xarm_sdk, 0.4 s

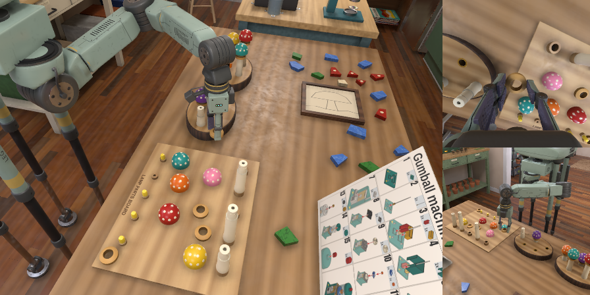R 672 63 108, 3 1 -100, 31 -95 0, 40. Base. Camera 759 -581 689, -7 70 -71, 99 15 5
arm.set_servo_cartesian([671.6, 62.5, 108.2, 179.8, -1.6, 18.1])
arm.set_gripper_position(281)
base.move(0.0, 0.0, 0.0)

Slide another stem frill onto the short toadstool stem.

arm.set_servo_cartesian([617.3, 133.3, 147.2, 180.1, -6.8, 8.9])
arm.set_gripper_position(229)
base.move(0.1, 0.0, 0.0)
